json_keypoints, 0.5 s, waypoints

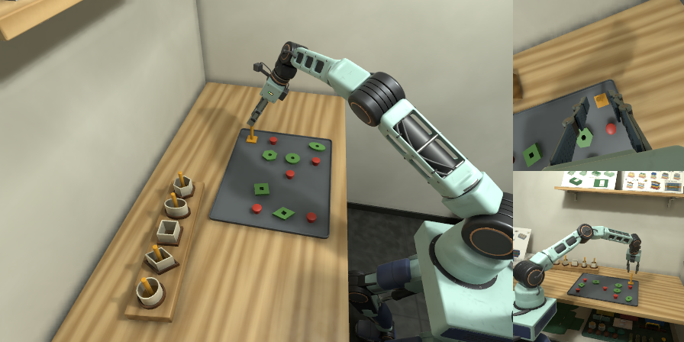R 639 -459 940, 45 -3 -89, -8 -100 0, 46. Base. Camera 454 461 1606, 13 -69 -71, -98 -20 1
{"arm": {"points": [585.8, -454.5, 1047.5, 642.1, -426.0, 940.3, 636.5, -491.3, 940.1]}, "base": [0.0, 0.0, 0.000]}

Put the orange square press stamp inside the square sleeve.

{"arm": {"points": [586.7, -453.3, 1009.9, 642.2, -434.6, 902.7, 638.3, -480.3, 902.5]}, "base": [0.0, -0.1, 0.000]}
